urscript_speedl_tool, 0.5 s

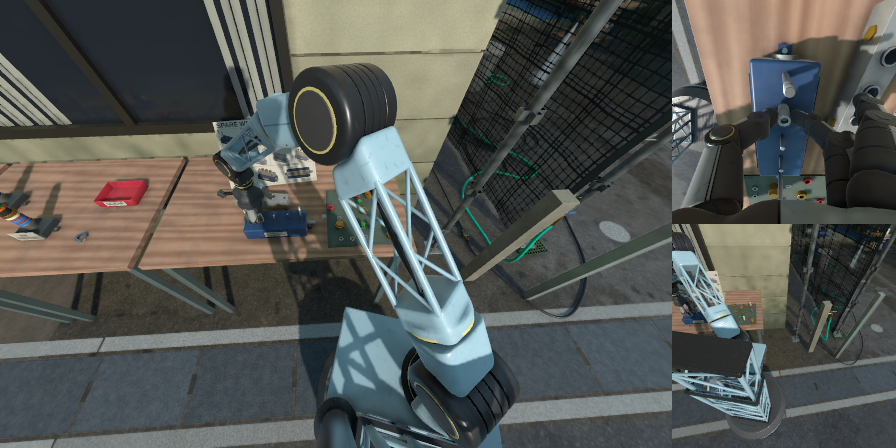R -303 706 539, -1 100 4, -6 -4 100, 12, tips 0 -19 176, 30 98 176, 0 17 178, -30 98 176. Base. Camera 1626, 0 82 57, 100 0 0

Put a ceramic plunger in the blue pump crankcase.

speedl(in_tool([-0.002, 0.002, -0.032, 0.00, 0.00, 0.00]), a=5)
rq_move(227)
set_thumb([0.000, -0.015, 0.005])
set_index([0.000, 0.000, 0.000])
set_middle([0.000, 0.022, 0.007])
set_ring([0.000, 0.000, 0.000])
set_base([0.000, 0.000, 0.000])
